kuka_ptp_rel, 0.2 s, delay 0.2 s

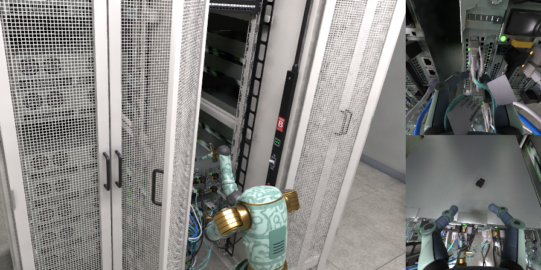R joints 80 -24 11 87 -18 -88 77, 652 -71 378, 80 11 -59, 13 -99 0, 40, tips 0 -26 97, 0 25 97. L joints 56 -10 -52 34 -87 -52 121, 622 1 71, 99 15 -1, -1 0 -100, 0, tips 0 4 96, 0 -7 95. Torso joints 34. Camera -748 930 1283, 75 -52 -41, -54 -84 9

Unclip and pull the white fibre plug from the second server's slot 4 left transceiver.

R: PTP_REL {A1 -0.02, A2 -0.02, A3 -0.01, A4 0.08, A5 -0.01, A6 -0.05, A7 -0.01}
L: PTP_REL {A1 -0.86, A2 0.57, A3 0.15, A4 1.80, A5 0.21, A6 -0.14, A7 -1.03}
L: GRIP(0.0)
